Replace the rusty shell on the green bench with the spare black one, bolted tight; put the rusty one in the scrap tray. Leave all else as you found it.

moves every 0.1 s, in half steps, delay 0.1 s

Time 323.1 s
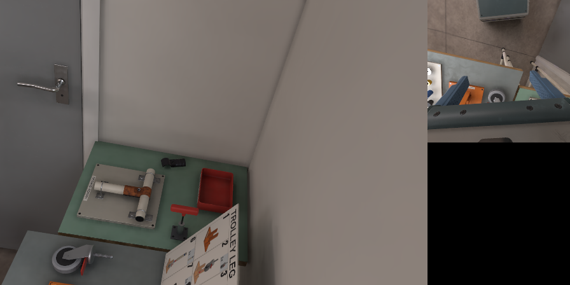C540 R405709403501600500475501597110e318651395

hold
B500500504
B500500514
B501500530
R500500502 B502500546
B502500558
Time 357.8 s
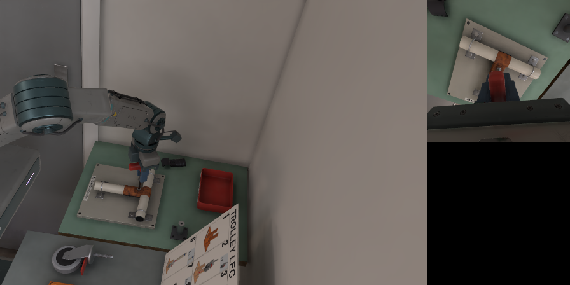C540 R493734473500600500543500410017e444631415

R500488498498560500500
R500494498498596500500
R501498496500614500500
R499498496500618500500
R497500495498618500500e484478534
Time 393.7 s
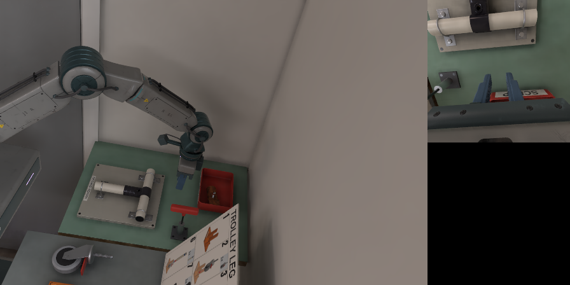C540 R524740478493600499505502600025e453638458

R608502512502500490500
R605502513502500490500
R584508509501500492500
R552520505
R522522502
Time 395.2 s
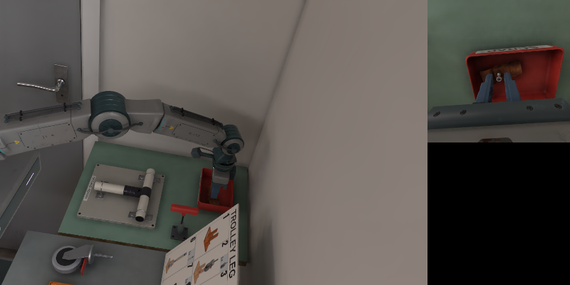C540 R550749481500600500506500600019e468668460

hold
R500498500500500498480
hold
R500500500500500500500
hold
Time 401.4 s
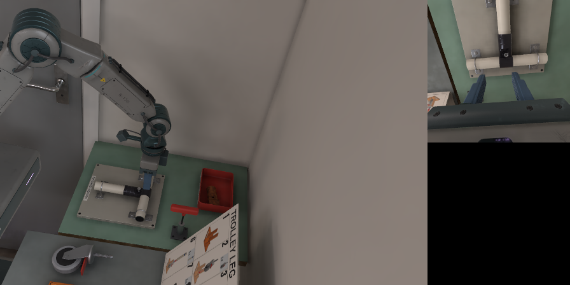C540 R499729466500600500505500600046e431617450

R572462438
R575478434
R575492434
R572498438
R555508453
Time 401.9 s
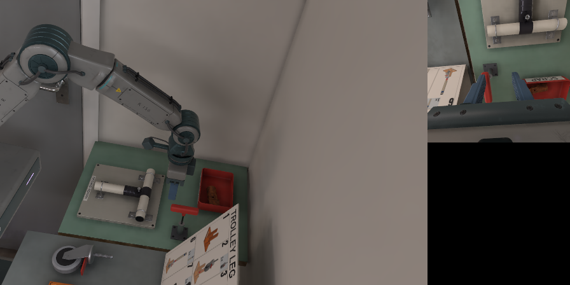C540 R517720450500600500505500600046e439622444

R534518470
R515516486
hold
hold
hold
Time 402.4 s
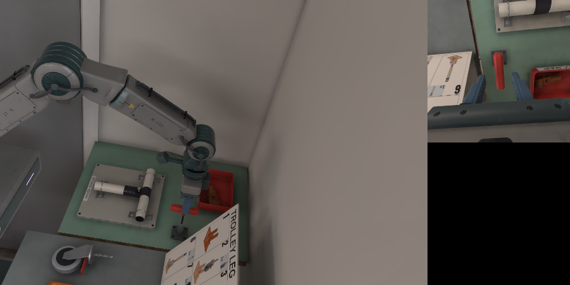C540 R526723443500600500506500600046e446628441

hold
R496524501500502500490
R491550502
R491570502
R498574502
R498568500
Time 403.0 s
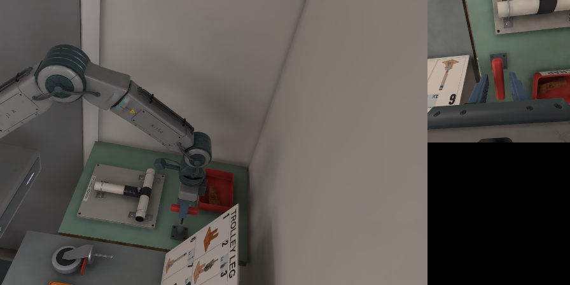C540 R525731443500600500506500600036e448630441

R500554500
R500530500
hold
R500502500
R500500500500500500464
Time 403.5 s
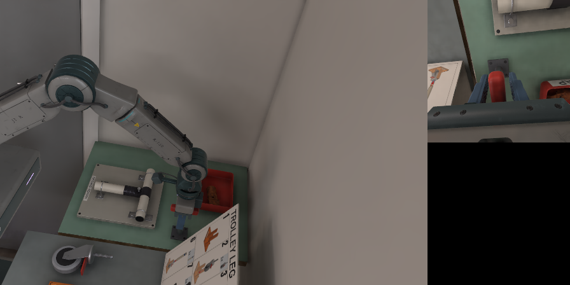C540 R525743443500600500506500600036e452635441

hold
hold
hold
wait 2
R500474500
R500450500
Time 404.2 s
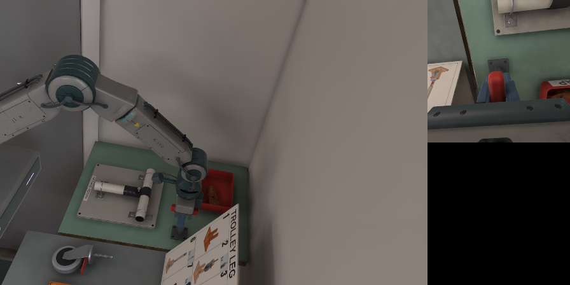C540 R525743443500600500506500600017e452635441

R500428500
R495426505500496500500
R473440524500480500500
R445460547502462500500
R421480565500454500500
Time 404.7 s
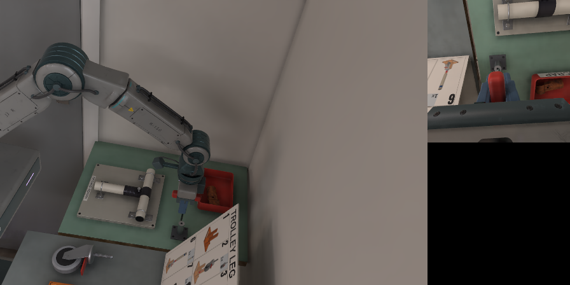C540 R523727445500600500501500600017e445627442

R412492571500452500500
R409498575500452500500
R411500575500454502500
R416500570500456502500
R426504560500460500500
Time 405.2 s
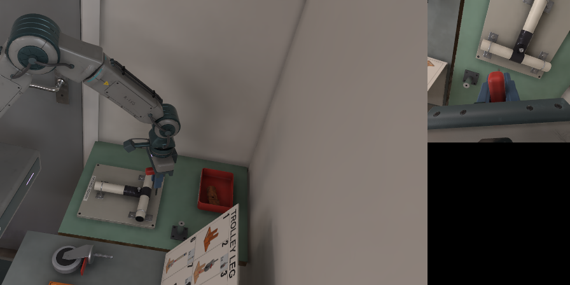C540 R501725463501600500460500592017e431616445

R450516538502474500500
R476528520
R495524505
R498510502500500500500
hold
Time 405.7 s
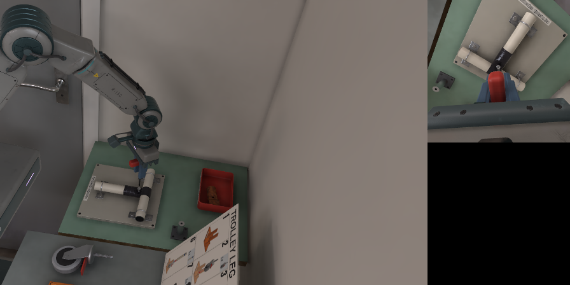C540 R490730473500600500443500582017e428614448

hold
R500506498
R498510498
R498512498
R500508498
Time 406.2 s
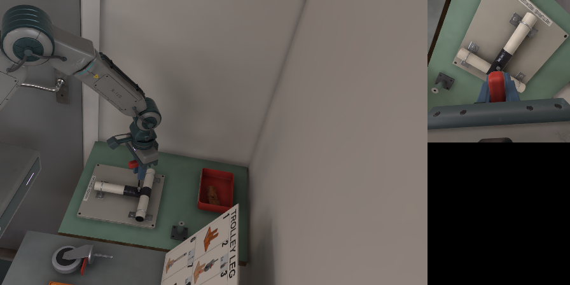C540 R490731472500600500443500582017e428614448

R500506500
R500504500
R500504500
R500504500500504500500
R500504500500524500500
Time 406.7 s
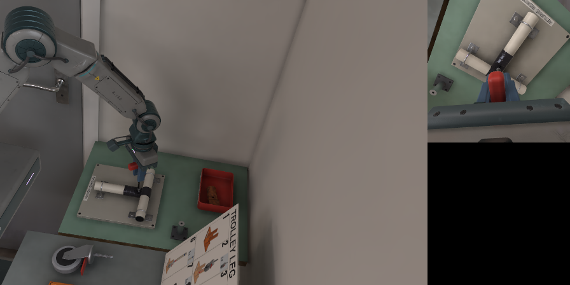C540 R490732472500600500443500582017e429615448

R500504502500548500500
R500506502500562500500
R500506502498560500500
R500508500498540500500
hold
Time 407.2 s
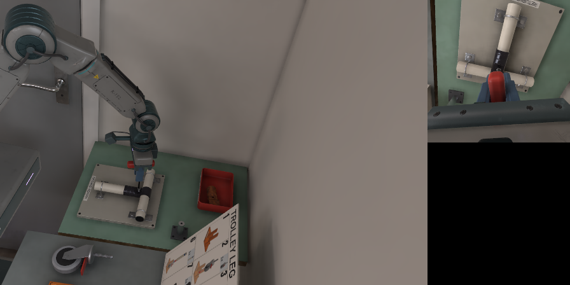C540 R490733473500600500477500597017e428615451

hold
hold
R500504500
R502500500500504500500
R502500500500524500500
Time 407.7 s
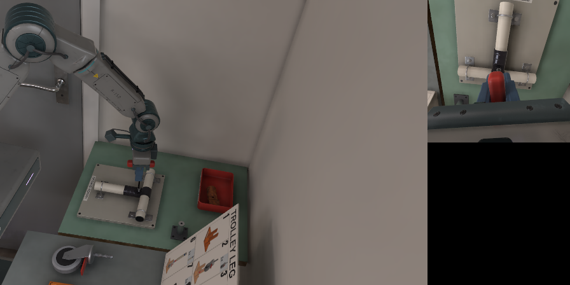C540 R490733473500600500485500599017e428615452

R500500500500544500500
R500500502500556500500
R500500502500558500500
R502500502500558500500
R502500502500558502500
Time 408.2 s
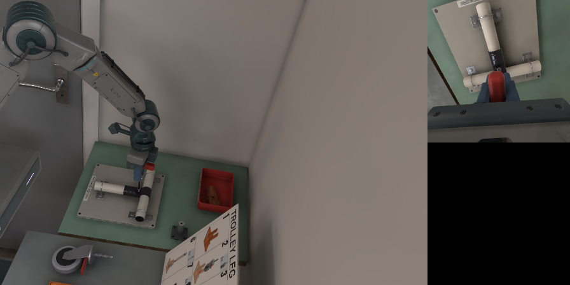C540 R490733473501600500526500597017e427615455

R502500502500558502500
R502500502498558500500
R502500500498558500500
R502502500500558500500
R502502500500554500500
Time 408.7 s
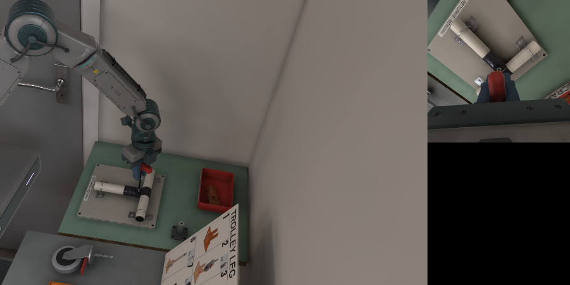C540 R490733474500600500571500571017e427616459

R502502500498550498500
R502504500498540500500
R502504498500532500500
R502502498500518500500
hold
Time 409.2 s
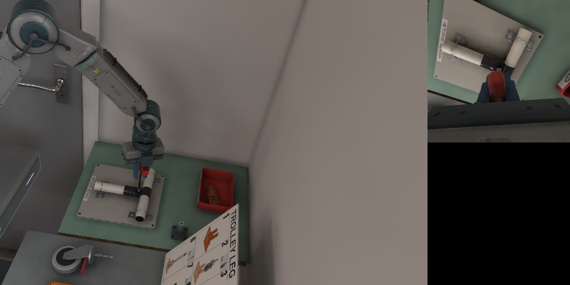C540 R491733474500600500592500540017e426616462

hold
R502502498500546498500
R504502499498592498500
R506502499498616500500
R507502497498618500500
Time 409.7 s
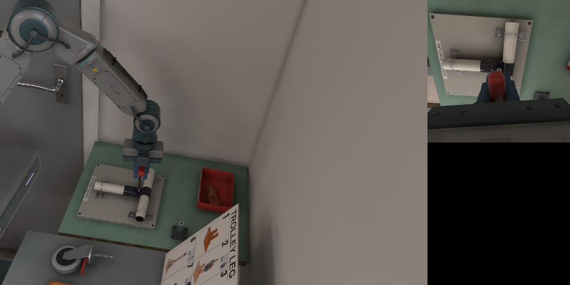C540 R491734474500600500600500499017e426617465

R505502495498620500500
R505502495498620498500
R505500495496618499500
R503500494496610499500
R503500494498572500500
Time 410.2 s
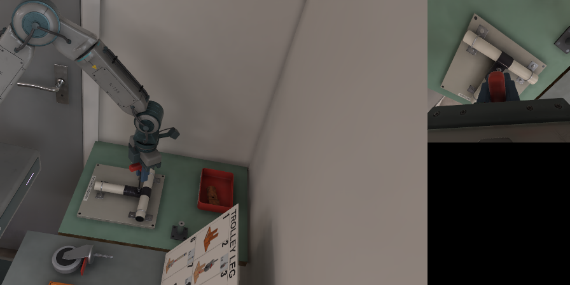C540 R492734474499600500550501413017e424619474

R503500496498530498500
hold
hold
R500494498500490498500
R500488500500476498500
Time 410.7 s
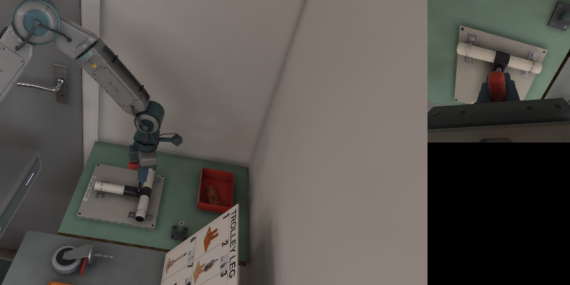C540 R492734474499600500530500404017e424621477

R498488502500440500500
R497494504500404500500
R497500504500386500500
R496500501500382500500
R495500503502382500500
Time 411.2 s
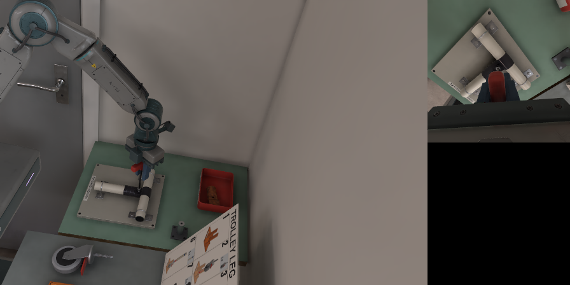C540 R492732474500600500584500446017e424618471

R496500501502382500500
R496498499502382500500
R494498499500382500500
R494500499500382500500
R496500497500382500500
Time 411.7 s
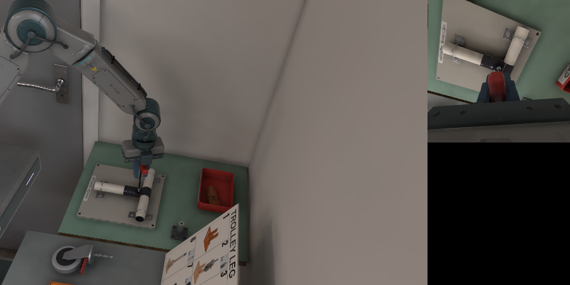C540 R491732474500600500588500547017e425616462

R499498496500382500500
R497498495502382500500
R497500495502382502500
R499500494500382500500
R501500494500382500500
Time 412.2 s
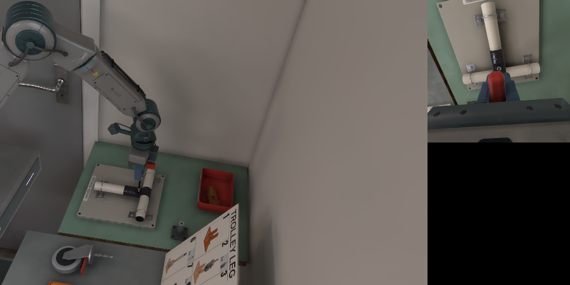C540 R490732473500600500503500600017e427615454

R501500494500382500500
R503500494502382500500
R505500497502382500500
R505498497502382500500
R504500499500382498500
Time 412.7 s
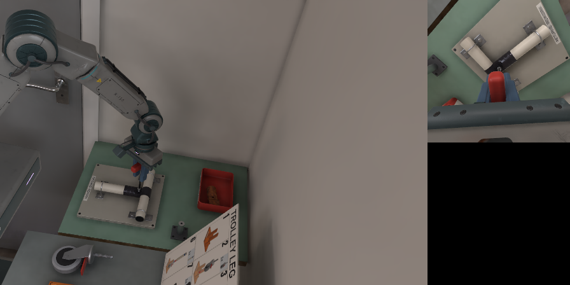C540 R491732472500600500415499552017e430616446

R504500499500382498500
R504500499500382500500
R504498501502380500500
R504498501502380500500
R504500503502382500500
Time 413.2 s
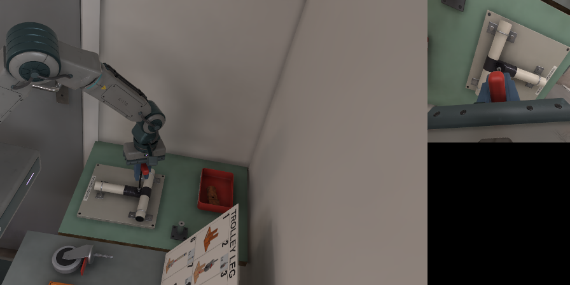C540 R492732471500600500413500451017e433618437

R504500503502382498500
R501500504502382498500
R499500504502382498500
R501500506500382500500
R501500504500390500500
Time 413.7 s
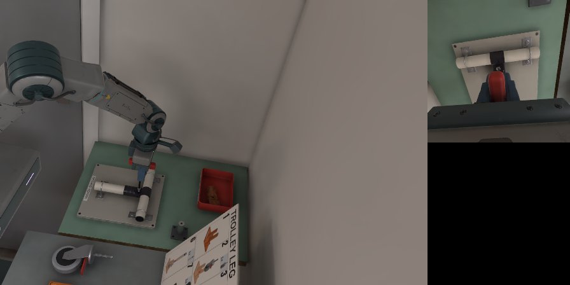C540 R493732472500600500499500400017e437621428

R500500502500428500500
R498502500
hold
R500504502500500500500
R500506500
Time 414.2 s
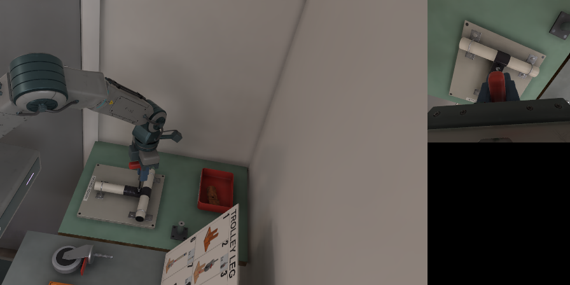C540 R493732473500600500540500408017e440624423

R500510500
hold
R500504498500500500500
hold
hold
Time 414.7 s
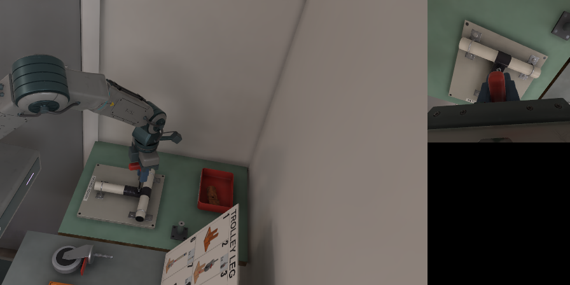C540 R493734473500600500541500409017e441625423

R501502496498548500500
R501502496498596500500
R499502494498618500500
R499502496498620500500
R499502496498620502500
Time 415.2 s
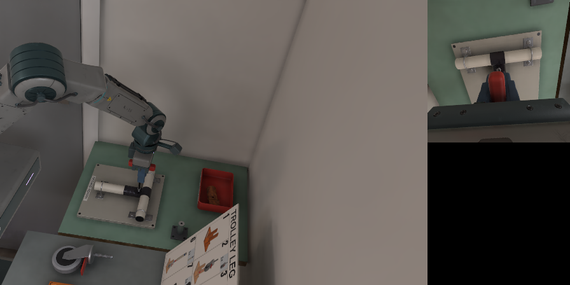C540 R492734472500600501468501405017e437621429

R497502495498620502500
R497502495498620502500
R496502497498620500500
R496502497498620502500
R496502499498620502500
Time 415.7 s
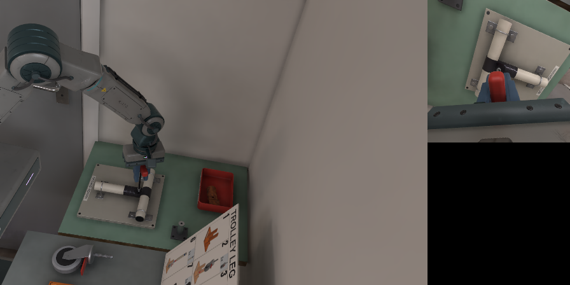C540 R492734472500600501404500472017e434618437

R496502499498620502500
R496502501496620499500
R496502501496620499500
R497502504498620500500
R497502504500620500500
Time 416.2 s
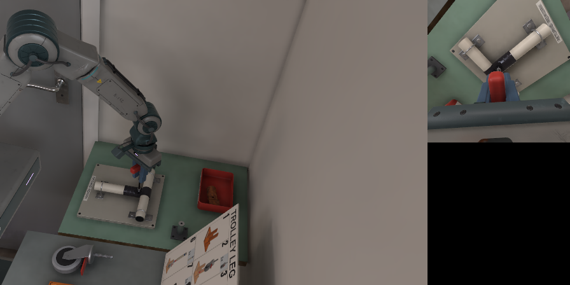C540 R490734472500600500429500570017e431616447

R499502504500620500500
R499502504498620502500
R501504504498620502500
R502504502498620500500
R504504503498620500500
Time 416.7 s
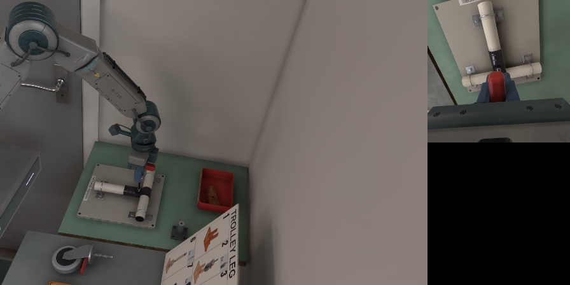C540 R490734473500600500528500596017e428616455

R504504503498620500500
R504502501498620500500
R504502501498620498500
R504502499498620500500
R504502499498620500500
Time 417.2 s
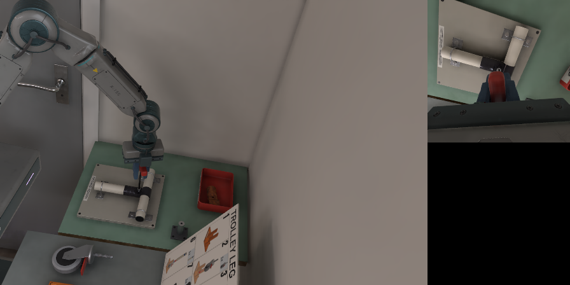C540 R491734474500600500599500512017e426617466

R505502497498620500500
R505502497498620500500
R505502495498620500500
R503502494498620500500
R501502494496612499500
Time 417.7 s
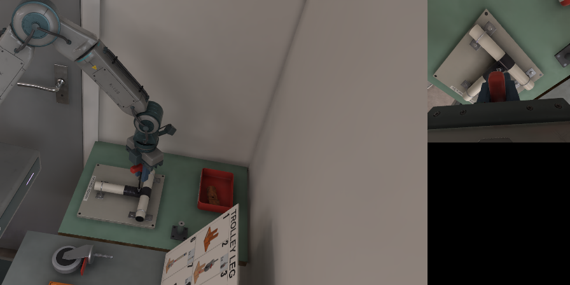C540 R492734474500600501566501425017e424619473

R501502496496572499500
R500502498498528500500
hold
hold
R500494500498490500500
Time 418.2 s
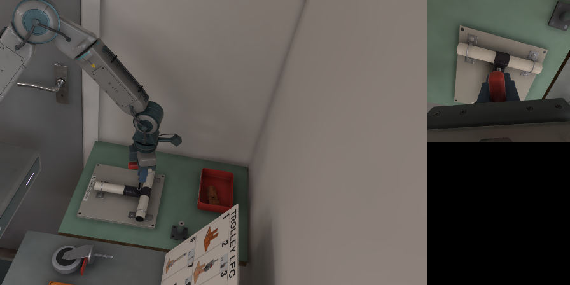C540 R492734474500600500529500404017e423621478

R500488500498476500500
R500488500500440500500
R498494502502404500500
R497498504502384500500
R495500503500382500500
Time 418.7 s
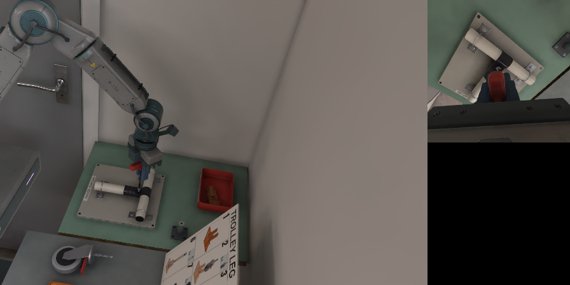C540 R492732474500600500571500430017e423619474

R495500503500382500500
R496500501500382502500
R496500499502382502500
R496498499502382500500
R496498497502382500500
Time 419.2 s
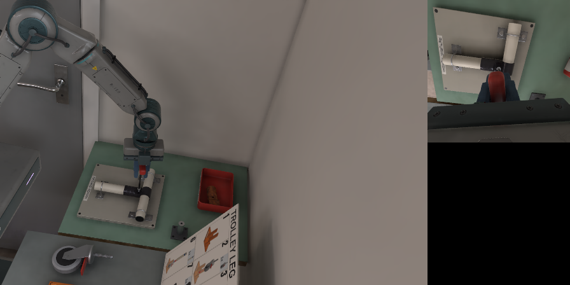C540 R491732474500600500593500537017e425616463

R494500497500382500500
R497500495500382500500
R497500495502382500500
R499500496502382500500
R499500496500382500500
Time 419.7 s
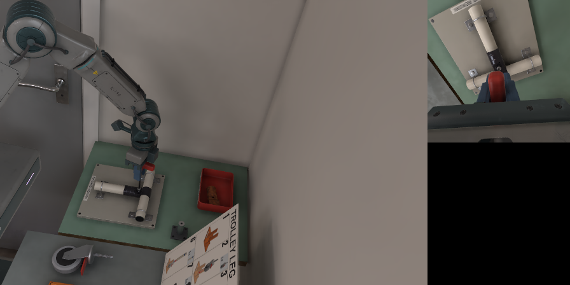C540 R490732473500600500524500597017e427615456

R501500496500382500500
R501498494500382500500
R503500494502382500500
R503500496502382500500
R503500496502382500500
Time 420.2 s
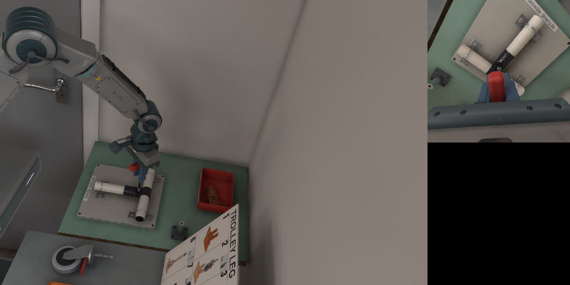C540 R491732472500600500427500569017e429615448

R505498497500382500500e509504475
R504500499500382498500
R504500501502380498500
R504500501502382500500
R504498501500382500500
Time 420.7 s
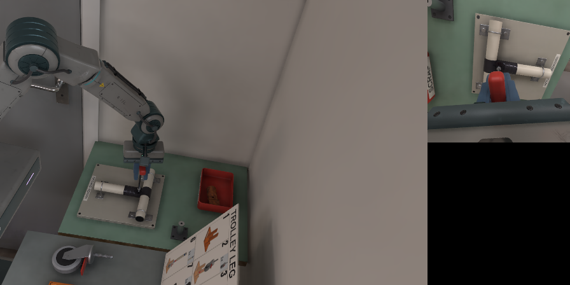C540 R492732471500600500404500470017e432617440

R504500503500382498500
R504500503502382498500
R504500503502382500500
R501500504502382500500
R499500506500382500500
